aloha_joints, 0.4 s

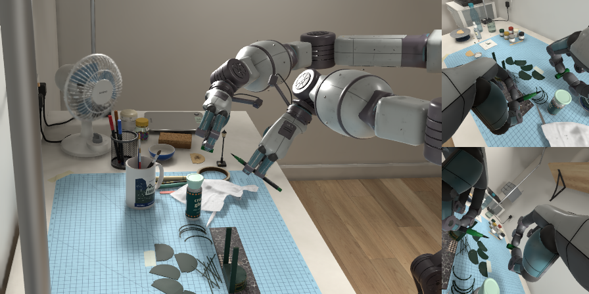R joints 108 41 -81 84 124 -26 -61, 905 -33 965, 41 43 -81, 23 81 55, 0, tips 25 45 133, 33 68 136, 9 54 86. L joints 125 26 -101 106 54 -94 157, 786 1 921, 36 -29 -89, -42 -90 12, 0, tips 25 -46 134, 31 -67 136, 8 -54 85. Torso joints 377. Camera 1136 1190 1555, -20 -88 -42, -98 19 8
[2.177, 0.455, -1.759, 1.857, 0.942, -1.649, 2.745, 0.00, 0.025, -0.046, 0.134, 0.031, -0.067, 0.136, 0.008, -0.054, 0.085, 1.887, 0.721, -1.405, 1.474, 2.167, -0.446, -1.070, 0.00, 0.025, 0.045, 0.133, 0.033, 0.068, 0.136, 0.009, 0.054, 0.086, 0.377]

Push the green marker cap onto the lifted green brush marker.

[2.171, 0.452, -1.749, 1.828, 0.920, -1.630, 2.752, 0.00, 0.027, -0.061, 0.126, 0.031, -0.053, 0.126, 0.008, -0.054, 0.085, 1.822, 0.755, -1.338, 1.524, 2.209, -0.442, -1.161, 0.00, 0.027, 0.060, 0.125, 0.031, 0.053, 0.126, 0.009, 0.055, 0.084, 0.376]
